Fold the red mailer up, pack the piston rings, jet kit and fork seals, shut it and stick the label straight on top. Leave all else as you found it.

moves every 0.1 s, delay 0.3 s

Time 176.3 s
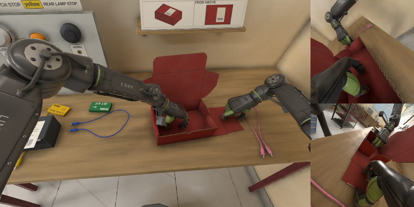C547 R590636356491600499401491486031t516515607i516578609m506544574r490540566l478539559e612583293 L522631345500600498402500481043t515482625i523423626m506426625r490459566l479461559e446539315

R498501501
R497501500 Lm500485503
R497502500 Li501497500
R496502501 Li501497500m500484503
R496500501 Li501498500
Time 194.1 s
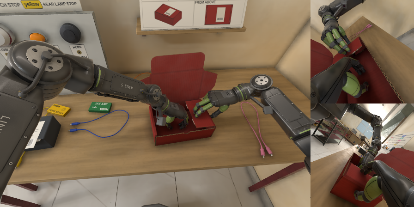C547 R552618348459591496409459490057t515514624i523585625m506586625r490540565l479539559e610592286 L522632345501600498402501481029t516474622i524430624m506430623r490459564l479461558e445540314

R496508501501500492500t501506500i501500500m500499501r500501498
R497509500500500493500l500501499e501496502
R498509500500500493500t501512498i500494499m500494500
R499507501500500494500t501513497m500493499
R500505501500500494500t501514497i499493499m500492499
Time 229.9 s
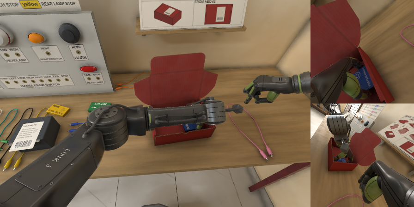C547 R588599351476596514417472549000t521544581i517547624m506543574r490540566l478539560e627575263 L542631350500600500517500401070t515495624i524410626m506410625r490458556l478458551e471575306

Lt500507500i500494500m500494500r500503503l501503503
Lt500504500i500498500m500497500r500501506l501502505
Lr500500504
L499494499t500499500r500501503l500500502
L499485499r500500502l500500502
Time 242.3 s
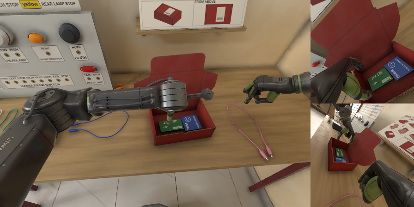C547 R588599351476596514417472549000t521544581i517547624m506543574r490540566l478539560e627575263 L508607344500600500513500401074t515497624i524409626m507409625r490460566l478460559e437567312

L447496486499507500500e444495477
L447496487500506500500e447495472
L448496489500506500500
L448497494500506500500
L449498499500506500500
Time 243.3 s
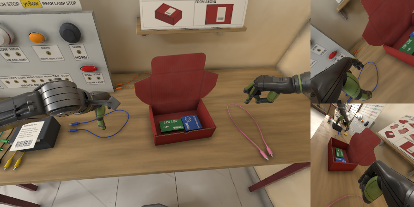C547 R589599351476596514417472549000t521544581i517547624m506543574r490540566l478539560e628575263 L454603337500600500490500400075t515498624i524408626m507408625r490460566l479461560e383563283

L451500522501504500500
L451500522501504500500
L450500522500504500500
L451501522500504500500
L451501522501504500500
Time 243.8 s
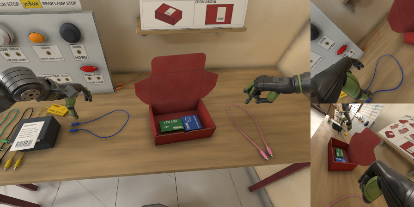C547 R589599351476596514417472549000t521544581i517547624m506543574r490540566l478539560e628575263 L427603349500600500482500402075t515498624i524408626m507408625r490460566l479461560e373560268

L451500522501504500500
L451500522501504500500
L451500522500504501500
L453503521500504501500e509501519
L465515516501503501500e508503516
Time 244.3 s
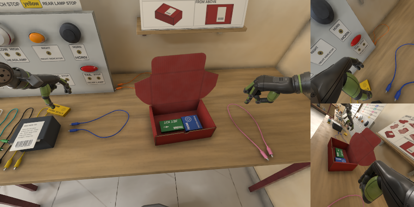C547 R589599351476596514417472549000t521544581i517547624m506543574r490540566l478539560e628575263 L400604361501600500475500403075t515498624i524408626m507408625r490460566l479461560e372560265

L479526509
L490520503
L497506500
hold
L500499498500501500500
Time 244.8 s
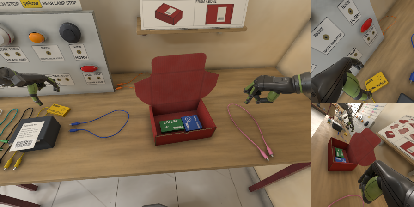C547 R589599351476596514417473549000t521544581i517547624m506543574r490540566l478539560e628575263 L382612370500600499470500405075t515498624i524408626m507408625r490460566l479461560e376562273

L500499499
L500500500500500500500
L501502499t500497500i500503500m500503500
L502514498500499500500t500495500i500501500l500500499
L504527497i500503500m500505500l500499500
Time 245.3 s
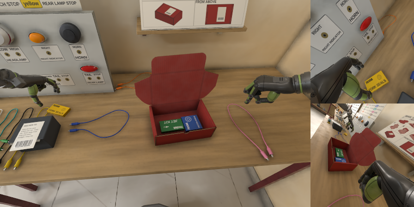C547 R589599351476596514417473549000t521544581i517547624m506543574r490540566l478539560e628575263 L381613370500600500469500405075t515498624i524408626m507408625r490460566l479461560e377563273

L504532497500499500500t500497500m500502500
L503530497t501491500i499505500m500505500r500499498l500500499
L502527498t500497500i500501500m500501500r500499500l500501500
L501522499t500501500i500501500r500500501
L500512499l500500501
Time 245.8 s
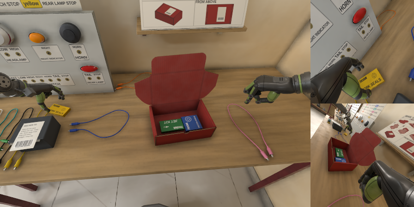C547 R589599351476596514417473549000t521544581i517547624m506543574r490540566l478539560e628575263 L383624369500600500471500404066t515493624i524412626m507413625r490460566l479460560e377567273

L500503499
hold
Lt500501500
hold
hold
Lt500494500i500505500m500506501
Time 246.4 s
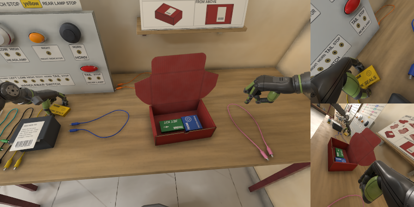C547 R589599351476596514417473549000t521544581i517547624m506543574r490540566l478539560e628575263 L383632369500600500471500404064t515492624i524413626m507414625r490460566l479461560e378571273

Lt500488500i500511500m500512501
Lt500488500i500511500m500512500
Lt500499500i500503500m500504500
Lt500495499i500502499m500502499r500500499l500500499
Lt501487498i499504499m500505498r500500497l501500497
Lt501482497i499507499m499507498
Lr500500497l501499497
Lt501483497i499509499m500509498r500500497l501500497
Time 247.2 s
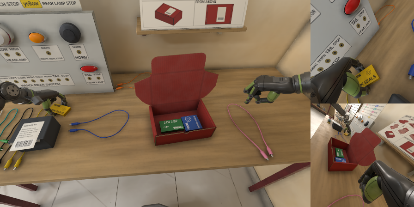C547 R589599351476596514417472549000t521544581i517547624m506543574r490540566l478539560e628575263 L383632369500600500471500404047t515484624i524422625m507422625r490460566l478461559e378571273

Lr500500497
Lr500500497l500500498
Lt501483497r500500497l500500498
hold
Lr500499497l500499498
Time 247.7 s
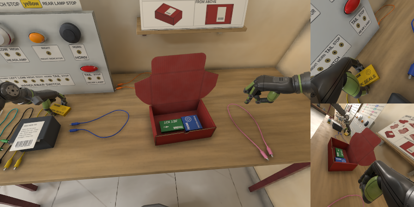C547 R589599351476596514417473549000t521544581i517547624m506543574r490540566l478539560e628575263 L383632369500600500471500404045t515483624i523423625m507423625r490460561l480461555e378571273

hold
L500496499
L500482500r499499499l500499499
L499466500501500500500
L500454500
L502450499r500498499
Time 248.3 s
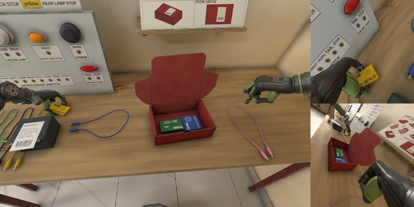C547 R589599351476596514417473549000t521544581i517547624m506543574r490540566l478539560e628575263 L383632369500600499471499404045t515483624i523423625m507423625r491459557l479460552e378571273

L510456495500499500500
L521467491500498500500
L534480487500497500500
L545491484500496499500e495493492
L550498481500495499500
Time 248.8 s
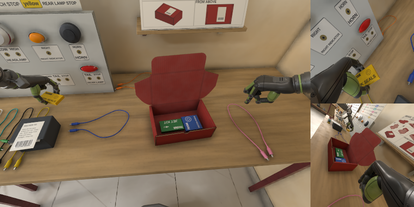C547 R589599351476596514417473549000t521544581i517547624m506543574r490540566l478539560e628575263 L385610369500600500471500404045t515483624i523423625m507423625r490457556l478459551e376563271

L551498481500495500500
L551498481500495500500
L552499481499495499500
L551499481499495499500
L551498481500496499500
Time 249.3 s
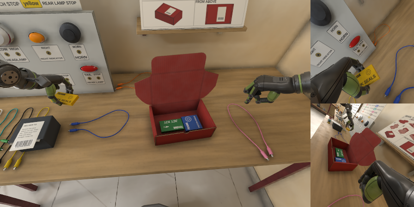C547 R589599351476596514417473549000t521544581i517547624m506543574r490540566l478539560e628575263 L409605361500600501479501402045t515483624i523423625m507423625r490457556l478459551e373560267

L551498481500496500500e512503521
L551498481500495500500e516502526
L551498481500495499500e520503529
L551499481499495499500
L551498482499495500500
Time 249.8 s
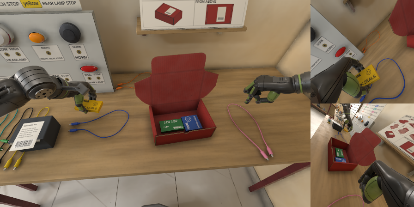C547 R589599351476596514417473549000t521544581i517547624m506543574r490540566l478539560e628575263 L437605351500600501487501401045t515483624i523423625m507423625r490457556l478459551e377562275

L551498483500496500500
L551499487500496500500
L550500491500495500500e546503535
L551500497500494500500e551501533
L551500501500494500500e555500529
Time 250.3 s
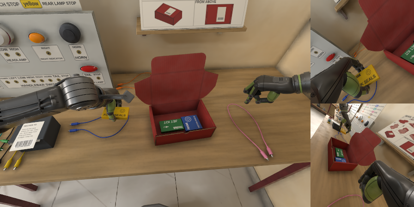C547 R589599351476596514417473549000t521544581i517547624m506543574r490540566l478539560e628575263 L465604341500600501497501400045t515483624i523423625m507423625r490457556l478459551e392565292

L552500506500495500500
L551501509500495499500
L550503510500494499500
L546506510500494500500
L535514508500496500500e539505503
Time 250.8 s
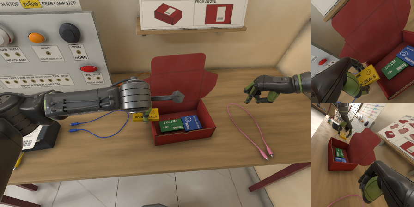C547 R589599351476596514417473549000t521544581i517547624m506543574r490540566l478539560e628575263 L494605341499600500507500400045t515483624i523423625m507423625r490457556l478459551e420566309

L522524504501498499500e526503501
L510533502501499499500e512510498
L502537501e505516496
L499533499e502516496
L499524499t500483497i500508499m499508499e502512497
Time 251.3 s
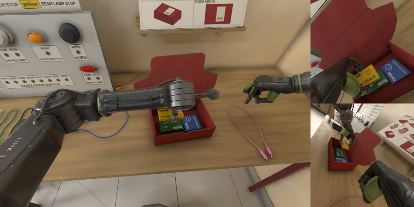C547 R588599351476596514417472549000t521544581i517547624m506543574r490540566l478539560e627575263 L515612346500600500516500401045t515483624i523423625m507423625r490457556l478459551e443568312

L499513499
hold
hold
hold
hold
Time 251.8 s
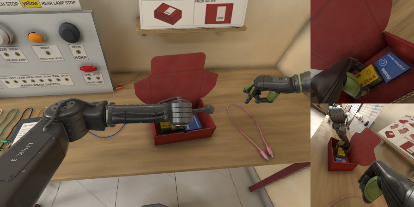C547 R588599351476596514417472549000t521544581i517547624m506543574r490540566l478539560e628574263 L517627346500600500516500401045t514483624i524423625m506423625r490457556l478459551e444575311

hold
L499498499
hold
hold
hold
Lt501491499i500504500m500505499
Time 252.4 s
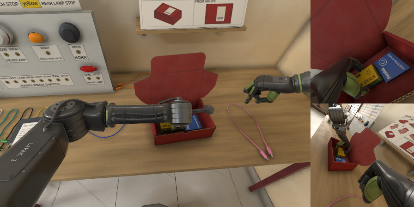C547 R588599351476596514417472549000t521544581i517547624m506543574r490540566l478539560e628575263 L516627346500600500516500401045t514483624i524423625m506423626r490457556l478459551e444575311

Lt501500500i500501500m500501500
Lt500502500i500498500m500498500
Lt500504500i500496500m500496500
Lt500510500i500489500m500489500r500501502l500501502
Lt500517500i500484500m500484500r500503503l501503503
Lt500513500i500488500m500488500r500501505l500502505
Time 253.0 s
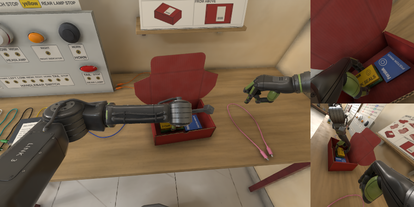C547 R588599351476596514417472549000t521544581i517547624m506543574r490540566l478539560e628575263 L516627346500600500516500401049t514485624i524421625m506421626r490457556l478459551e444575311

Lr500501503
Lt501502500r500500502l500500502
Lr500500502l501500502
Lr500500502
Lr500500502
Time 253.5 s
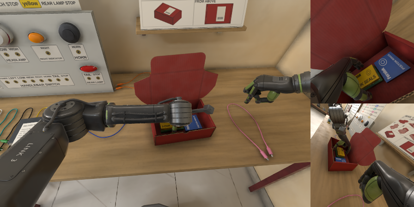C547 R588599351476596514417472549000t521544581i517547624m506543574r490540566l478539560e628575263 L516627346500600500516500401081t515501624i524406626m506406626r490459561l478461556e444575311

Lr500500502l500500502
Lr500500502
Lr500500502
hold
Lr500501501
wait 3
Rt500501502i500504502m500500501
Rt499500514i498518504m500501511
Rt497484536i501537504m499515534
Rt495455541i503544501m499537546l501500500
Rt495446526i505535498m501557537
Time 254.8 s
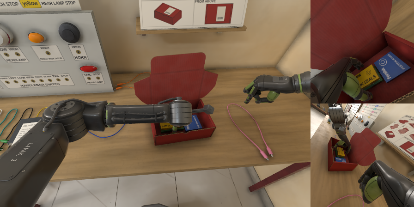C547 R588599351476596514417472549000t521544581i517548625m506543575r490540566l478539560e628575263 L516627346500600500516500401081t515501624i524406626m506406626r490460566l479461559e444575311

Rt497461507i506524495m501542517
Rt499483498m501527502
Rt500494499m501512499
hold
hold
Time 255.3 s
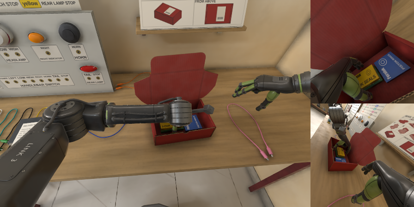C547 R588599351476596514417472549088t515494624i521599626m506595626r490540566l478539560e628575263 L516627346500600500516500401081t515501624i524406626m506406626r490460566l479461559e444575311

hold
R498498499 L498499499 B500499501
R497498499 L497499500 B499497501
R496499498500501500500 L496499500 B498495502
R496499498 L496498500 B498494503
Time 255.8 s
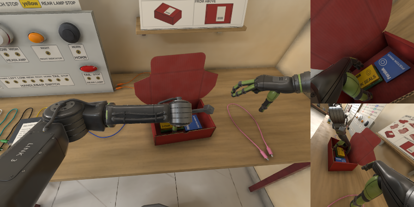C547 R588599351476596514417472549096t515488623i523601626m507606625r490540566l478539560e628575263 L516627346500600500516500401081t515501624i524406626m506406626r490460566l479461559e444575311

R495499498 L495498500 B497493503
R493499499 L493499501500501500500 B497491504
R492498498500501500500 L492499501 B497490504
R492498499 L492499501500501500500 B496489505
R491499499500501500500 L491499502500501500500 B496488505
